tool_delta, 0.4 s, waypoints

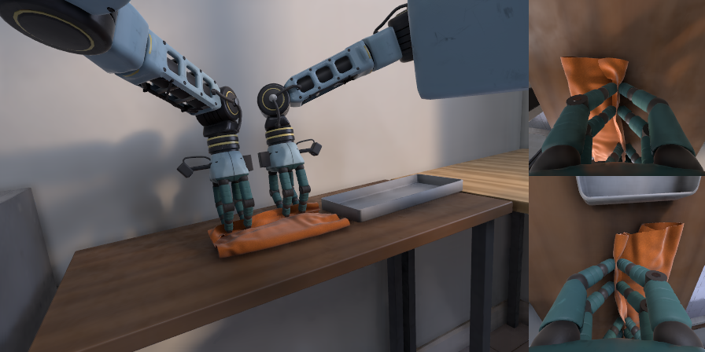R 39 183 603, 7 98 -16, 37 -18 -91, 0, tips 19 -8 132, 19 7 133, -19 6 133, -19 -9 132. L -72 183 544, 6 98 -17, -37 18 91, 0, tips 19 9 132, 19 -7 132, -19 -8 132, -19 8 132. Base. Camera 216, -2 18 98, 99 11 0

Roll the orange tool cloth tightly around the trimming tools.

R499482506508500500501t500505495i500490493m500491493r500510494 L500514507492500500500t500495497i500509494m500508494r500492495 B500500500
